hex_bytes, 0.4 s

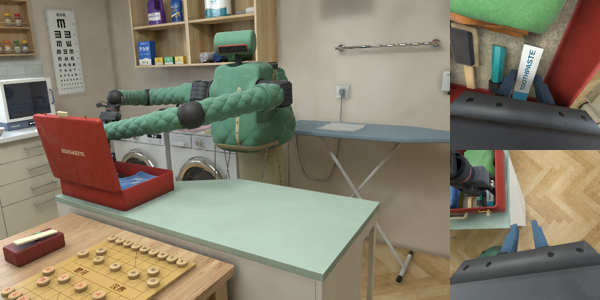R -648 378 2009, -21 86 -46, -90 0 43, 27. L -597 541 1787, 0 100 0, -82 0 57, 39. Base. Camera 1375, -1 24 97, 100 5 0

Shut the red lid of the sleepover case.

800800800800800800C017F580D688800800800A4E800800800
